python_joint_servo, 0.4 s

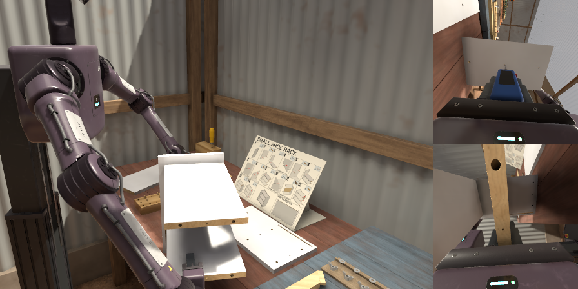R joints 39 51 -93 34 -4 108 122, 402 -364 170, -1 100 1, 0 1 -100, 16. L joints 43 47 -98 71 16 65 -39, 437 98 177, 2 -100 0, 0 0 100, 42. Torso joints 842. Base. Camera 371 -1055 711, 13 94 -31, 99 -14 1
right.servo_j([0.680, 0.892, -1.615, 0.595, -0.074, 1.879, 2.137])
right.gripper.move(0.016)
left.servo_j([0.757, 0.822, -1.715, 1.234, 0.273, 1.136, -0.673])
left.gripper.move(0.042)
torso.move(0.842)
base.move(0.000, 0.000, 0.000)

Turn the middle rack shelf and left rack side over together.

right.servo_j([0.686, 0.893, -1.629, 0.604, -0.062, 1.873, 2.133])
right.gripper.move(0.000)
left.servo_j([0.901, 0.922, -1.675, 1.330, 0.192, 1.144, -0.582])
left.gripper.move(0.032)
